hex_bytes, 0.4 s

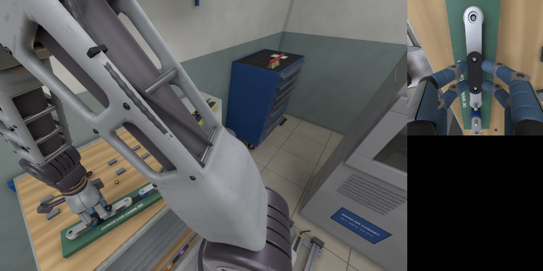R -335 528 243, -1 100 0, -61 -1 79, 19, tips 18 -18 146, 18 17 146, -18 17 146, -18 -18 146. Base. Camera 604, 0 65 76, 100 0 0

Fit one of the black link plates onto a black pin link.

7FE800877800800800F81800800800800800800800800800800800800800800800
